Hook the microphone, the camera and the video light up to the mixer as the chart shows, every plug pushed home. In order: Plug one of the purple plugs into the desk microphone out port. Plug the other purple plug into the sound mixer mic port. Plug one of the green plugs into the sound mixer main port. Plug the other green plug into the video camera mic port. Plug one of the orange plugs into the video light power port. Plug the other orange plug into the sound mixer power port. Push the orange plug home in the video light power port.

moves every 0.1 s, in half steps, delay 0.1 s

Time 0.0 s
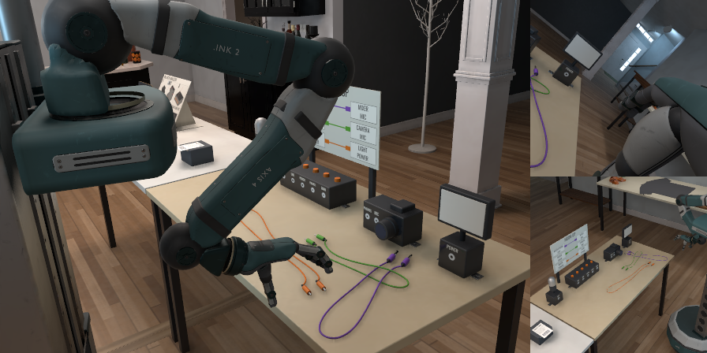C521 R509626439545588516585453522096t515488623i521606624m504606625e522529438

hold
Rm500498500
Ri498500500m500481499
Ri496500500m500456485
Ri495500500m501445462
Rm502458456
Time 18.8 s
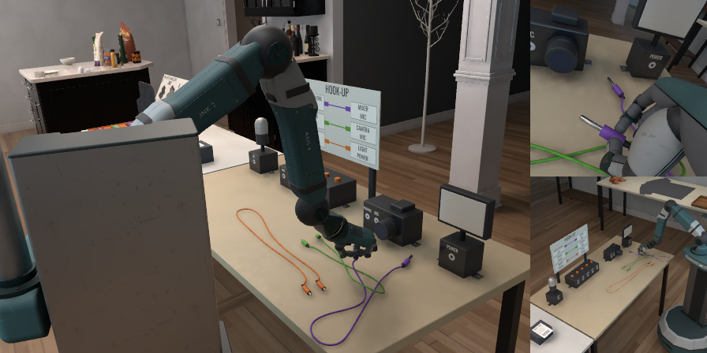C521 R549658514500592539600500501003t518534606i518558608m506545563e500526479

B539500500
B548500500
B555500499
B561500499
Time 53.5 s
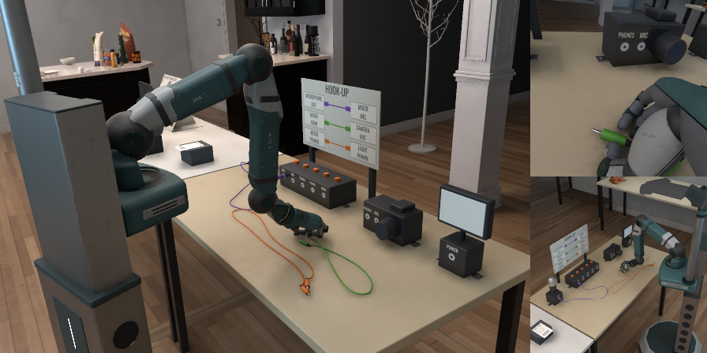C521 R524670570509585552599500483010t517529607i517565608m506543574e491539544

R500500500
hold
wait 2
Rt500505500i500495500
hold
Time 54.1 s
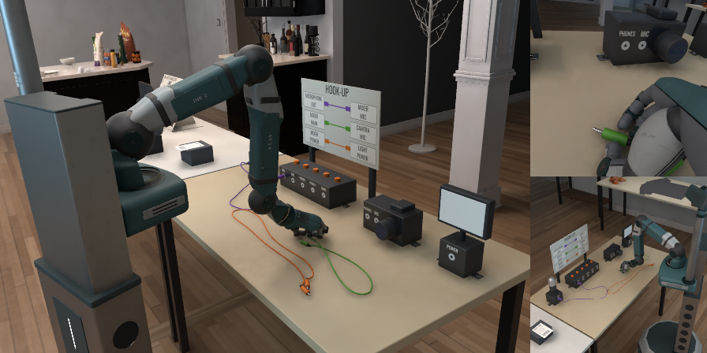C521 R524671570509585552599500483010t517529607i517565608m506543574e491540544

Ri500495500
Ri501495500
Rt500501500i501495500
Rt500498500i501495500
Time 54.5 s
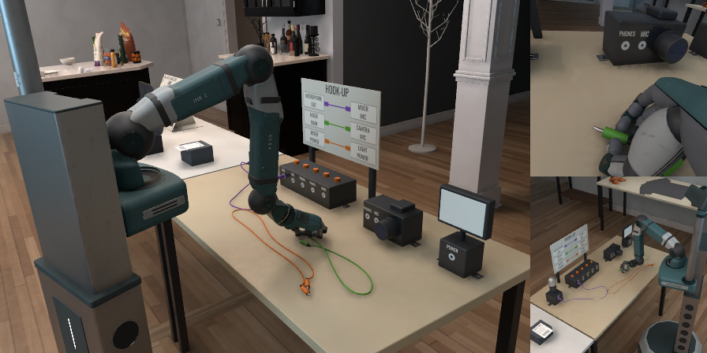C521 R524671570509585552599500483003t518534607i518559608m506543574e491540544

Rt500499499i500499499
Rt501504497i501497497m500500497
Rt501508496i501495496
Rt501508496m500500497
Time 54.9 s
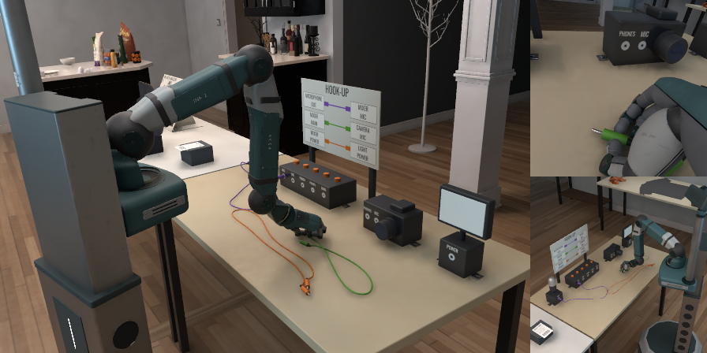C521 R524671570509585552599500483002t517533606i519556607m506544574e491540544

R500496500t501508497i501493497m500500497
R500486500m500500497
R500470500i501492497m500500497
R500454500t501507497i501493497m500500497
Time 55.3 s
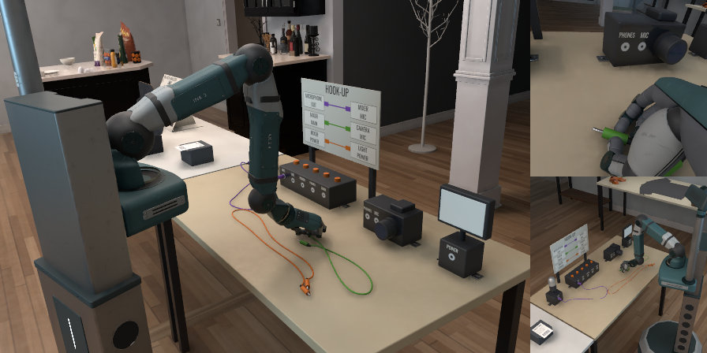C521 R524670570509585552599500483000t518535606i519556607m506544569e491538544

R498458501t500504498i500495498m500500497
R498478501t500503498i500496498m500500497
R500494500m500500497
Rm500501498
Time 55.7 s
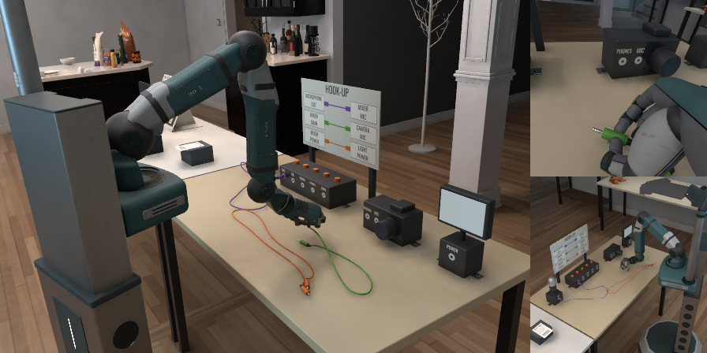C521 R524662570509585552599500483000t518534606i519556608m507544566e488531543

hold
Rt501504498m500501499
Ri501496498
R499500503
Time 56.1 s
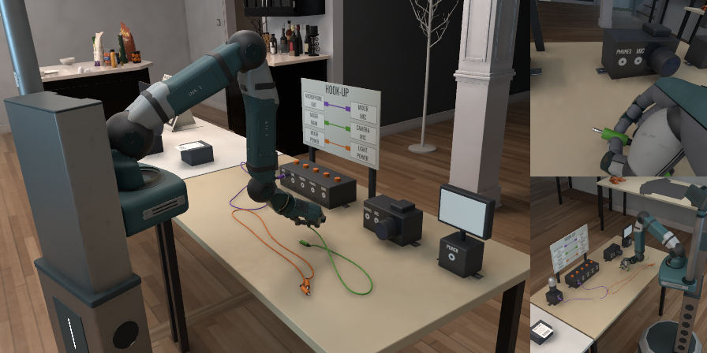C521 R524662570509585552599500483001t518534606i519556608m507545564e488531543

hold
Rt500505498i501495497
Rt500506498
Ri501494497
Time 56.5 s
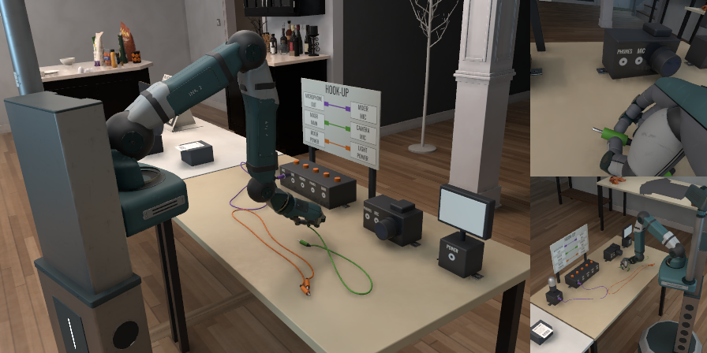C521 R524662570509585552599500483001t518534606i519556608m507545563e487531543

hold
R501498502500500500500t501507497
R501496508504504505500i501493496
R504494520509508511500m500500499
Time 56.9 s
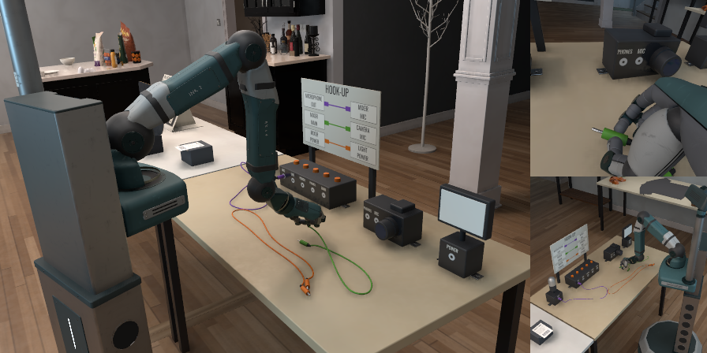C521 R524662570508585553599501483001t518535606i519556608m507545563e487531543

R508488538516516522500
R508484553523524529500
R508484564527532536500
R511486571525536539500t501508496i502492495
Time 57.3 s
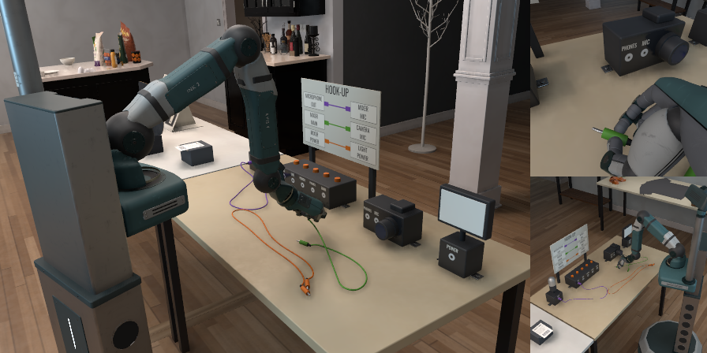C521 R525659580503578563593520471001t518535606i519556608m507545562e484528545

R511490576524538540500t501509496i502491495
R509496577522542541500t501510495i502490494
R509502577519544540500
R509508577517544539500
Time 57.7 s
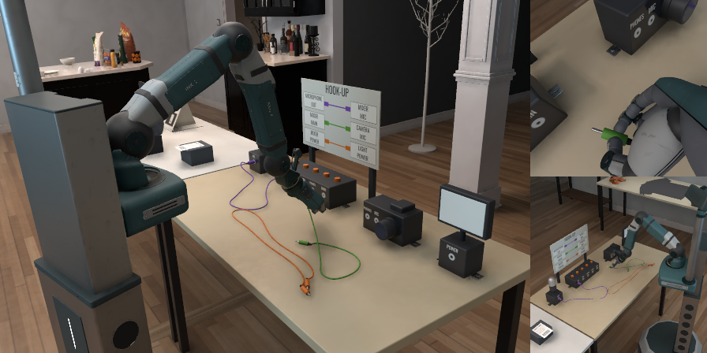C521 R527657596502566575571552452001t518535606i519556608m507545562e480526551

R507512573513542536500
R506514565509540531500
R505512548505530522500
R504508531504520514500
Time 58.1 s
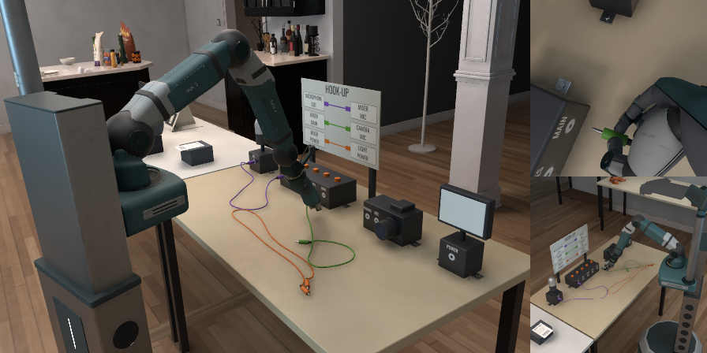C521 R529660611510561579540570441001t518535606i519556608m507545562e477531558

R500504515501510506500t501509496i502491495
Rt500506498i501494497
R500498500500500500500t501504498i501495497
hold
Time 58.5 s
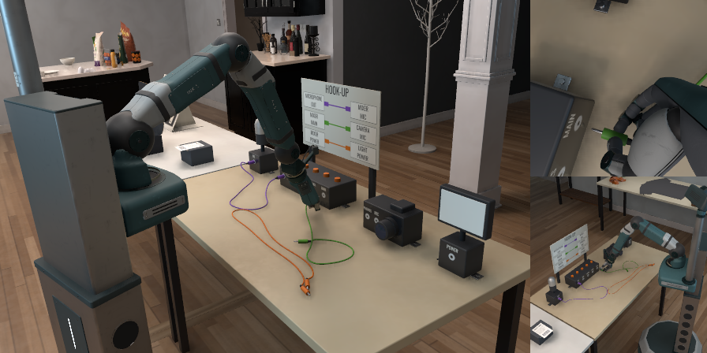C521 R529661614512561578532572439001t518535607i519556608m507545562e477533561

hold
hold
R506500504
R512500508t500505498
R517500510502502499500i501494497
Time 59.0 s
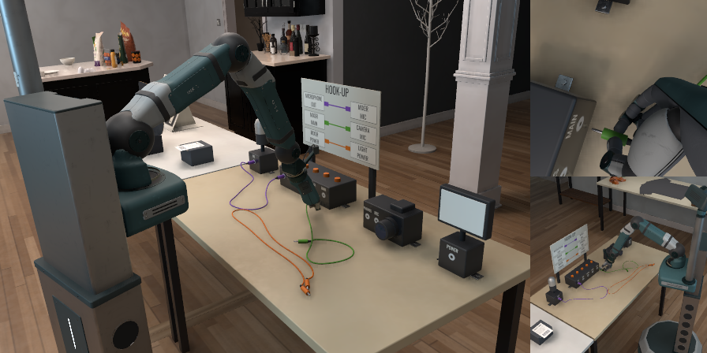C521 R530660614512561579533572439001t518534606i519556608m507545562e477533561

R519500509t501506498
R517500508
R511502506t501506497
R506500504
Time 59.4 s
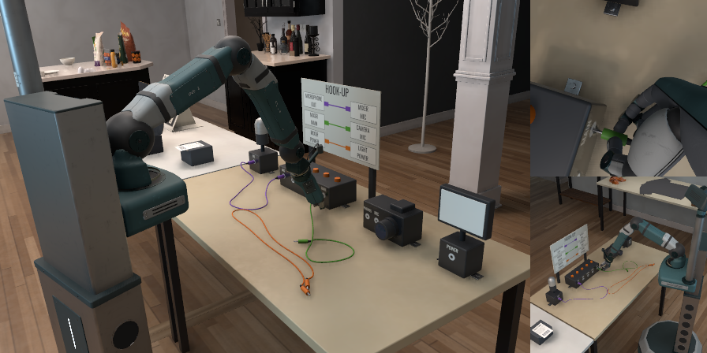C521 R534661616513560579532572439001t518535607i519556608m507545562e478535561

Ri501493496
Rt501507496i501492495
Rt501509496i501491495
Rt501512494i502489493m500500501
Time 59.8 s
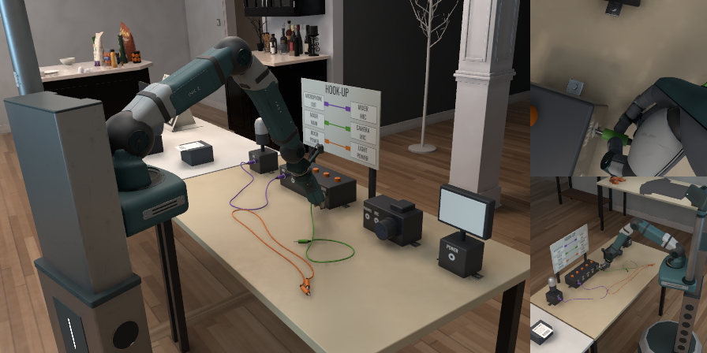C521 R534661616513560579532572439001t518535606i519556608m507545562e478535561

R503498503t503518490i504483488
R504498505t503521487i504480485
R505496507t503521487
R505496507500502500500
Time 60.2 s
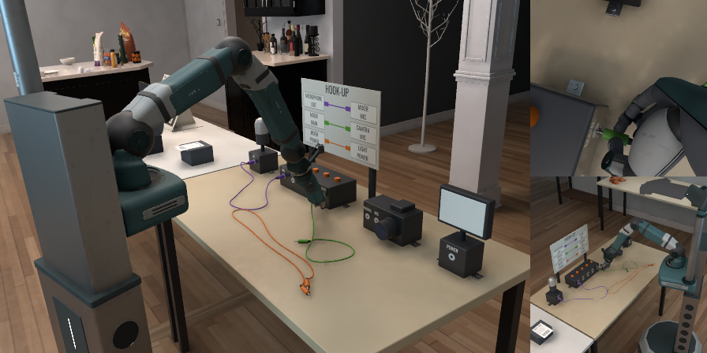C521 R534661617513560579532572439000t517535606i519556608m507545563e478535561

R508498508
R510498509500500500500m500500499
R510498509
R514496512
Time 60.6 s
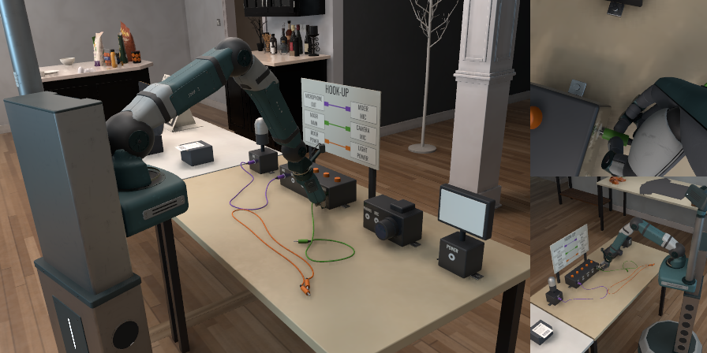C521 R535660617513561578531573439000t517535606i519556608m507545563e478536561

R516496513
R519496514
R517496514
R514496513
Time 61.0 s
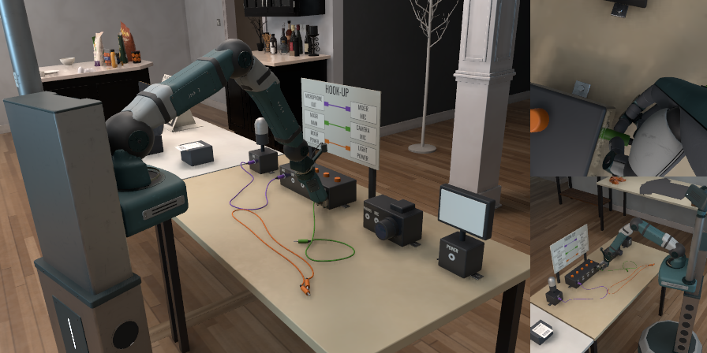C521 R537660618513561578531572438000t516536606i519556609m507545562e479537561

hold
hold
R503498503
R494500496
R491500495
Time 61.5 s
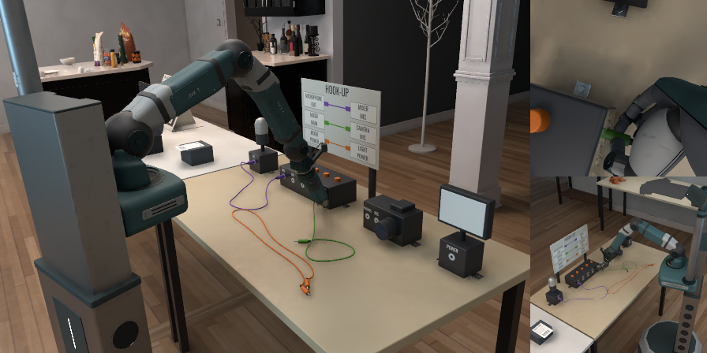C521 R537660618514560578531572439000t516536606i519556609m507545562e479537561

hold
hold
hold
R496500500t501511494i502488493
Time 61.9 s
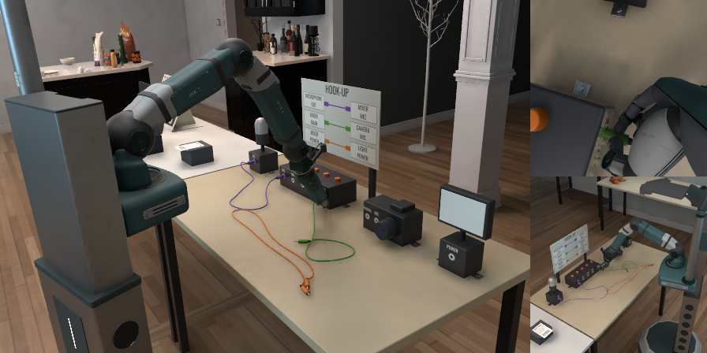C521 R536660618514560579532573439000t517536606i519556609m507545562e478536561

Rt499500500i500499500
R497500499t500498500i500502500
R500500500t500495501i500504500
R500500500t500492500i499509499m500499503
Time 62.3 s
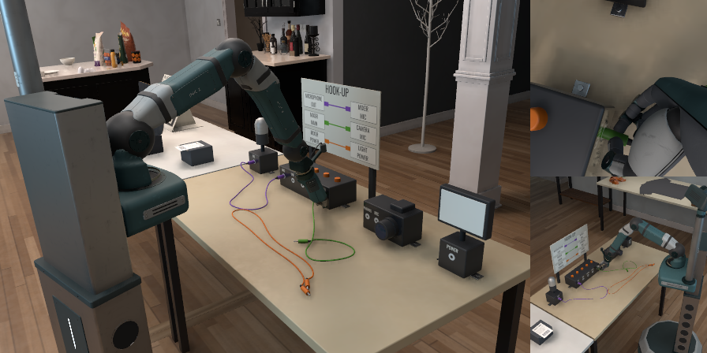C521 R536660618514560579532573439001t517535607i519557609m507545562e478536561

R498498496i499509499m500498507
R498494490t500498500i499505499m500498507
R497488482500502500500i500500499m500499507
R491476469m500501505
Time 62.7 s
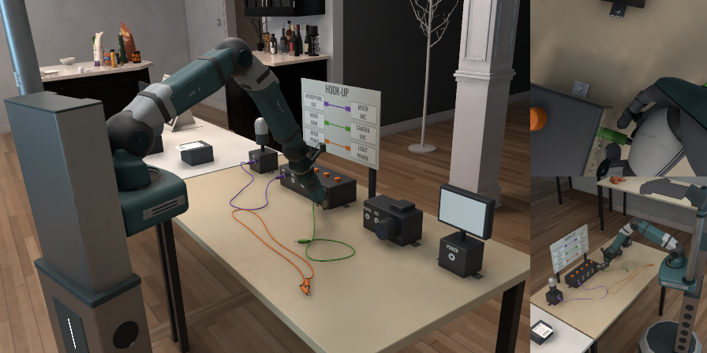C521 R536660617514560579532572439012t517528607i518566608m507543568e478536561

R485468461500504500500i500499500m500501504
R483468461
R487474471500502500500
R493486483500502500500
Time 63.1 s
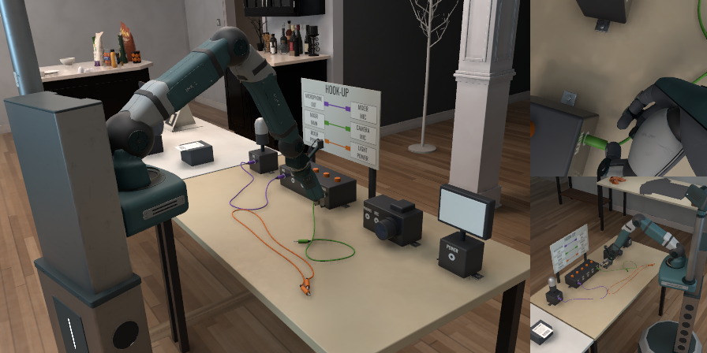C521 R533654610516560578530572438010t517529607i518565608m507543574e477528557

R498496494
hold
hold
R498494486493502509500
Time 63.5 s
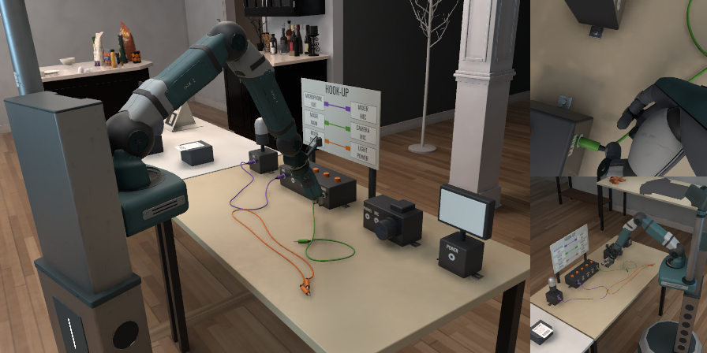C521 R532652608516560578530573438010t517529607i518565608m507543574e476526556

R497490467485508520500
R496484441474514535500
R496480419465518550500
R496478404460522559500
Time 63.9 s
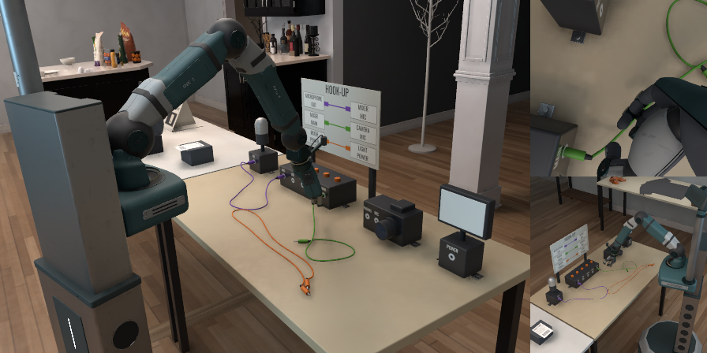C521 R531651601511570571516569429010t517529607i518565608m507544574e476523553

R497486397458524564500
R497496397457526566500
R495506398457526568500
R495514402461526567500
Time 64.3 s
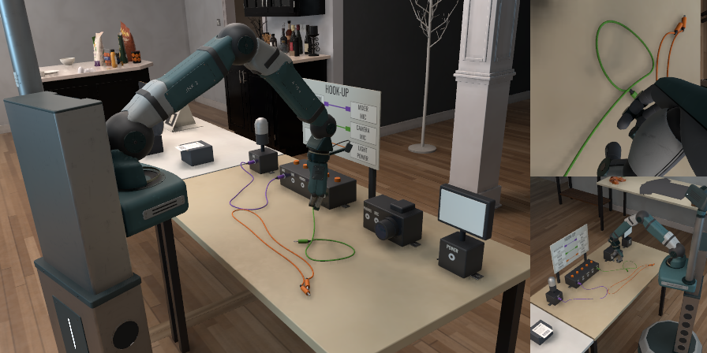C521 R530648579486587547477544413010t517529607i518565608m507543574e484529547

R496518408465524561500
R496518430475518548500
R496514456483512531500
R496508480492506517500
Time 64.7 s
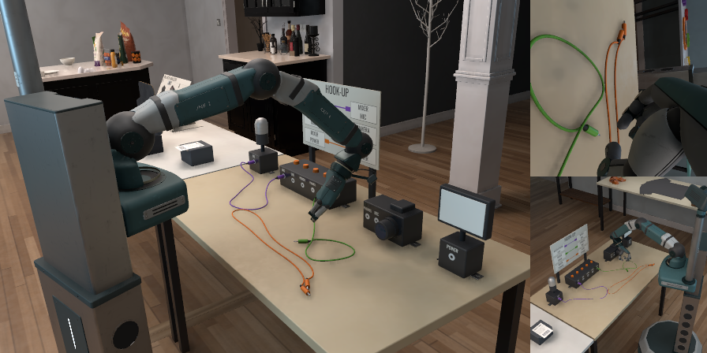C521 R528651560456584532451507413010t517529607i518565608m507543574e496550542

hold
hold
R500500500
R498502501
R492516501
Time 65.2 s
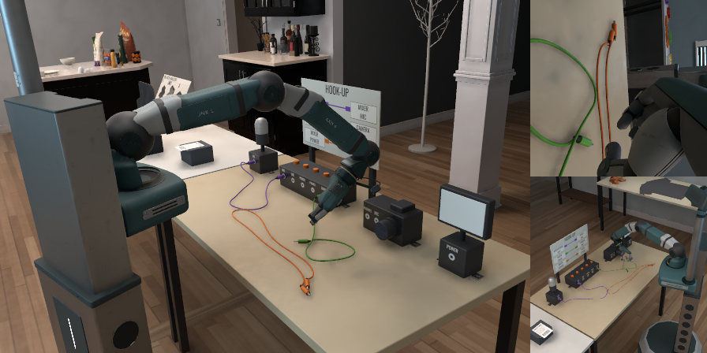C521 R527652557451582530448500414010t517529607i518565608m507543574e497555541

R484532503500498500500
R471552504500496500500
R463564505500496500500
R464562507500496500500
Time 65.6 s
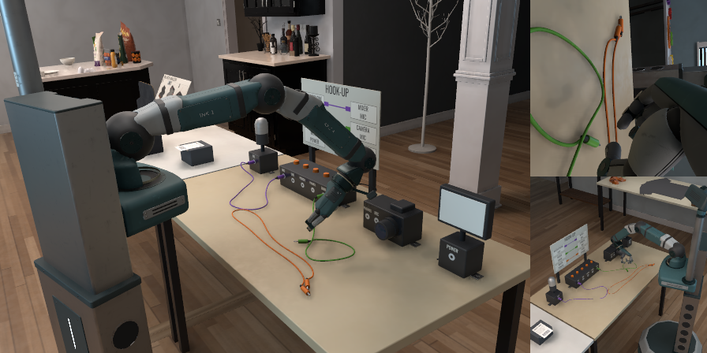C521 R524658557450582529450500414010t517529607i518565608m507543574e497557542

R471548508500496500500
R482532508499496498500
R490518507
R494508502
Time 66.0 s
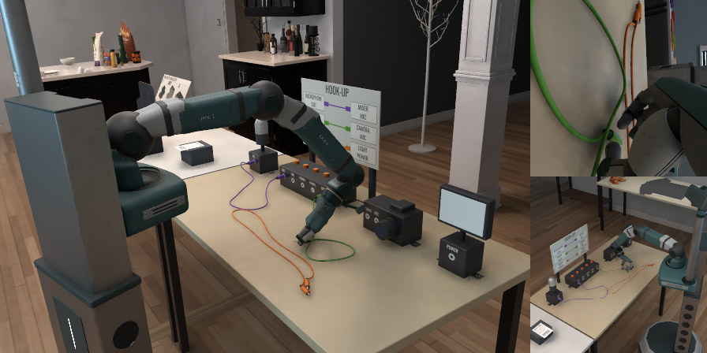C521 R518669559449582527452500412010t517529607i518565608m507543574e497562545

hold
hold
Rt501500499
R502498499
R506490499
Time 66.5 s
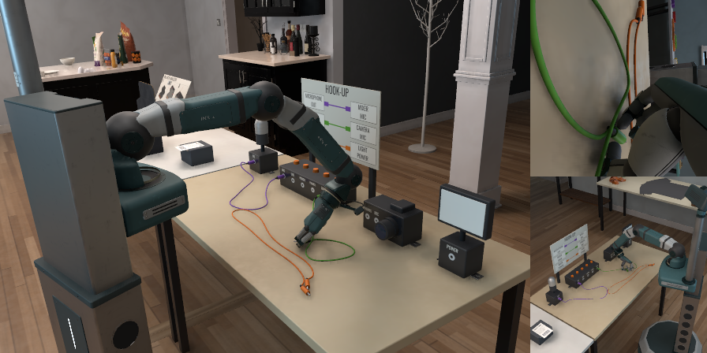C521 R517670559450582527453500412010t517529606i518565608m507543574e497562546

R512480497
R520462496500502500500
R530446494500504500500
R532440493500504500500
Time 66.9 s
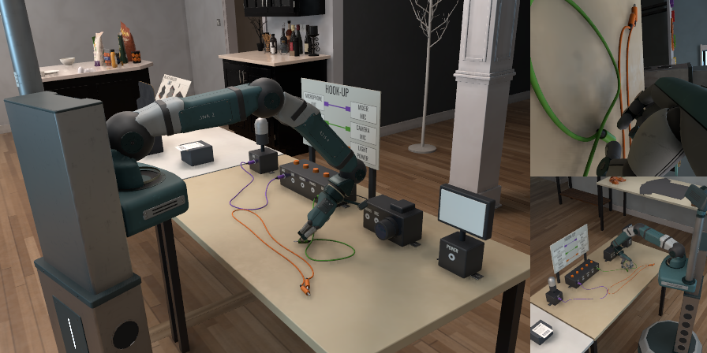C521 R520664559450582528451500413010t518529606i518565608m507543574e497560544

R532442493500504500500
R524456496
R516470497500502500500
R508486499
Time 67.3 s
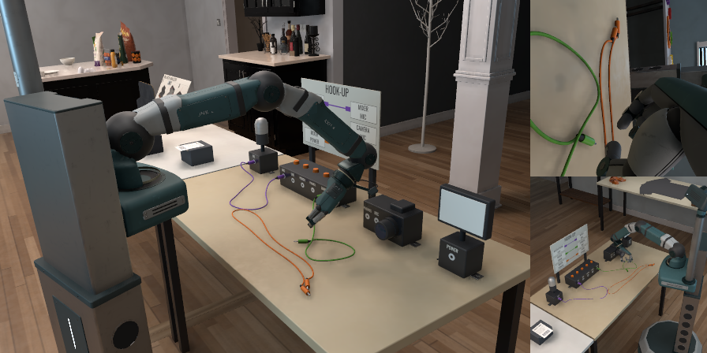C521 R526653557451582529449500414010t518529606i518565608m507543574e497555542

hold
hold
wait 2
R500498500
hold
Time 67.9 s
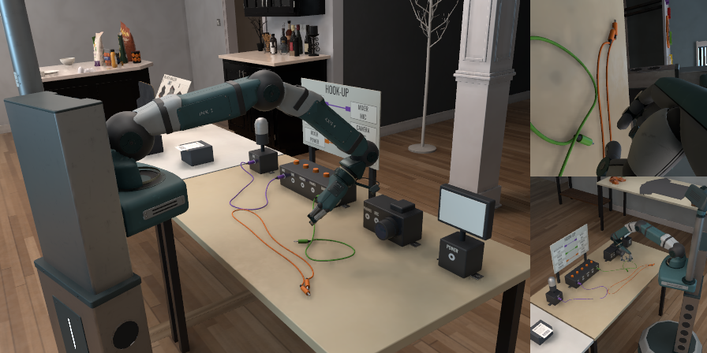C521 R527652557451582529449500414010t518529606i518565608m507543574e497555541

hold
hold
R491514499
R483532501500498500500
R473554503500496500500
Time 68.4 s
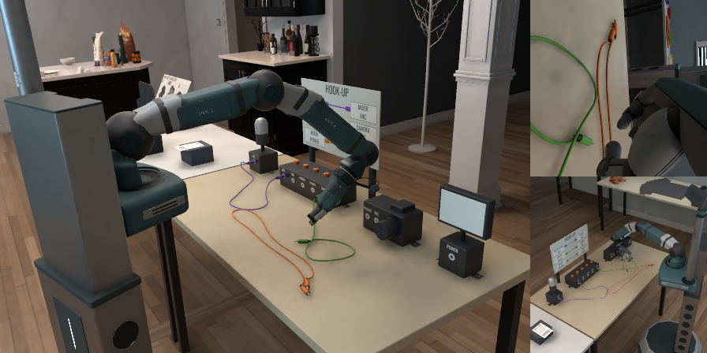C521 R526653557451582529449500414010t518529606i518565608m507543574e497555541

R467566503500496500500
R467560505500496500500
R473548507500496500500
R481532506
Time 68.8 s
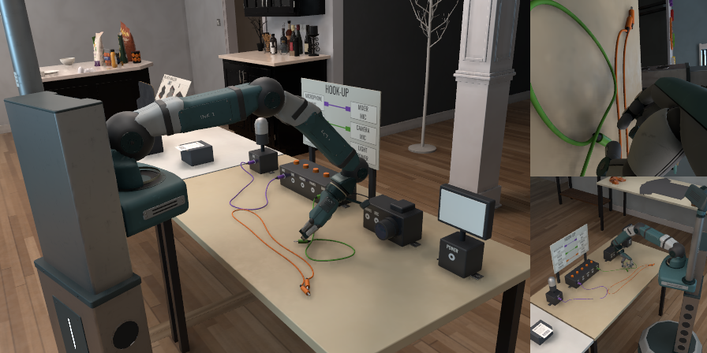C521 R520665558450582528451500413010t518529606i518565608m507543574e497560544

R489520505500498500500
hold
R498502501
hold
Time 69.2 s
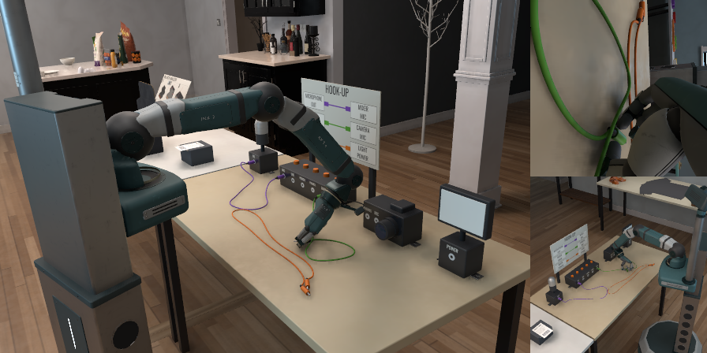C521 R517670559449582527453500412010t518529606i518565608m507543574e497562545

hold
hold
Rt500505500i500495500
hold
hold
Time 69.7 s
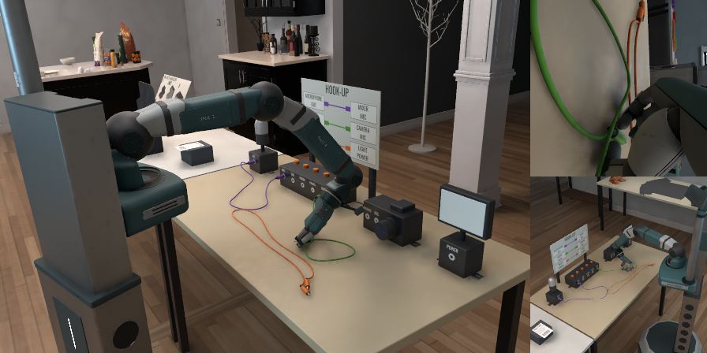C521 R517670559449582527453500412009t518530606i518564608m507543574e497562545

Ri501495500
hold
Rt500496500i500498500
Rt500500499i500498499
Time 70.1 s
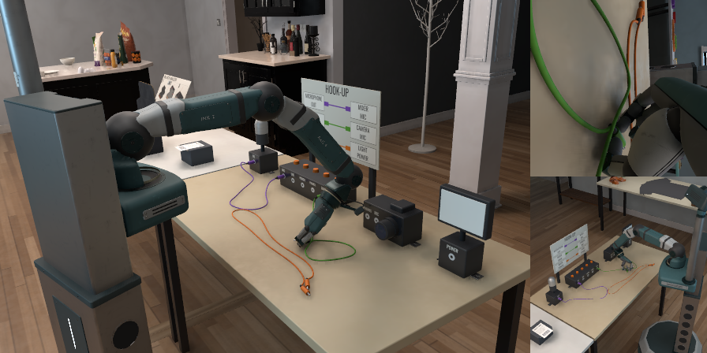C521 R517670559449582527453500412003t518534606i518559608m507543574e497562545

Rt501504498i501496497m500500497
R500498500t501509497i502492496
R500490500t500506498i501494497m500500497
R500478500t499503499i500496499m500500497
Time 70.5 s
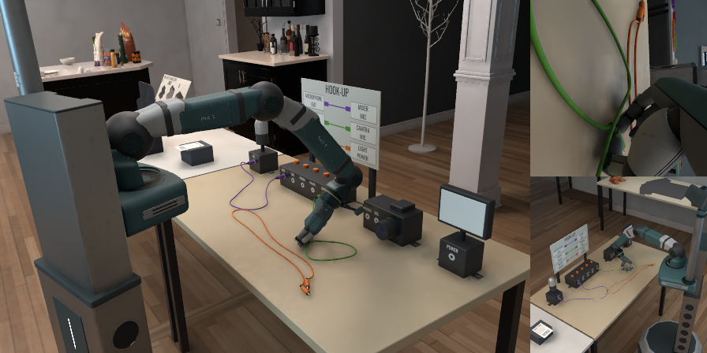C521 R517670559449582527453500412001t518534605i519557607m507544572e497562545

R500462500i500497499m500500497
R500452500t500502499m500500497
R500466500m500500497
Rt501503499i501495498m500500497
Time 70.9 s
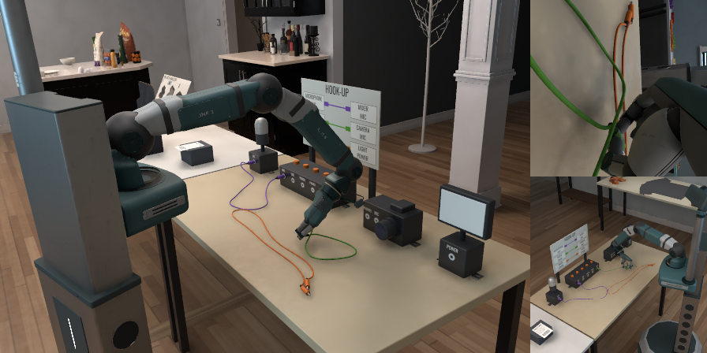C521 R517663559450582527453500412001t518534606i519557608m507544568e496556545

hold
R500500500t500504499m500501498
hold
R500498500503498501500
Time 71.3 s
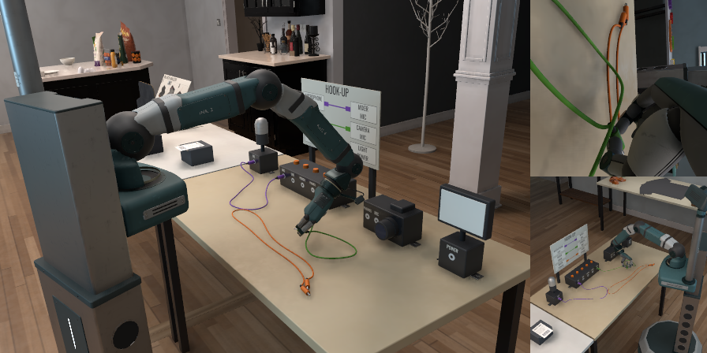C521 R517661559449582527453500412001t518534606i519557608m507544565e496555545

R501486497509492505500i501495497m500500499
R499470494518484512500
R501454491530476520500m500500499
R500440489540468527500t500505498
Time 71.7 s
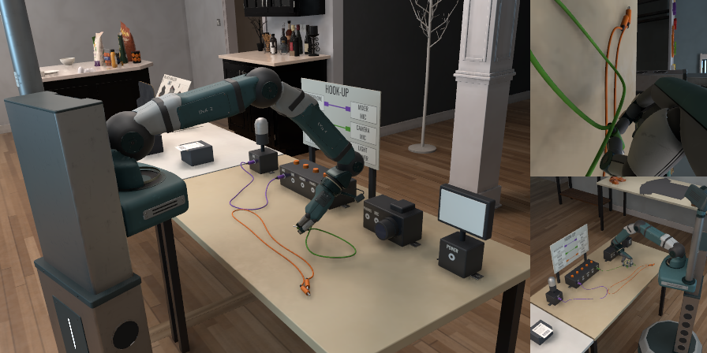C521 R517658558444578529458504409002t518534606i519557608m507545564e496553544

R499436487543464529500t500506497i501494496
R499436487545466529500t500507497i501493496
R499448492536472524500t500509496i501492495
R499464494527480517500i502491495
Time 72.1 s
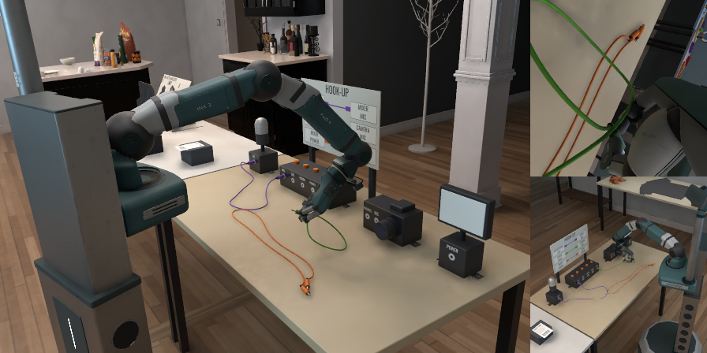C521 R516644556424555534478527406001t518534606i519557608m507545563e496548540

R498482496515490511500t501511495i502490494
Rt501508496i501492496m500501499
R500498500t501505498i500495497
R500500500500500500500
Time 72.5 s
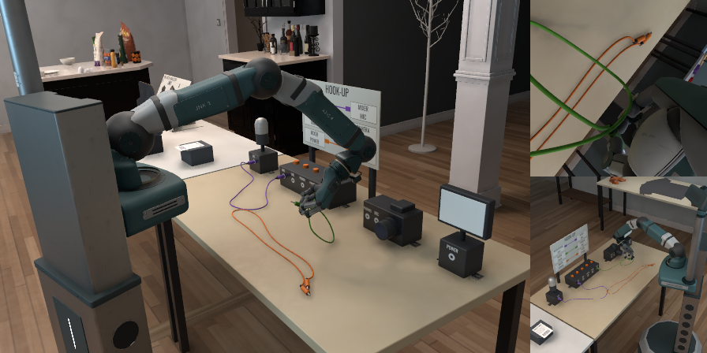C521 R515639555416544533484537408001t518535606i519557608m507545563e496547539

hold
hold
R502500499508496499500
R504500498519488498500
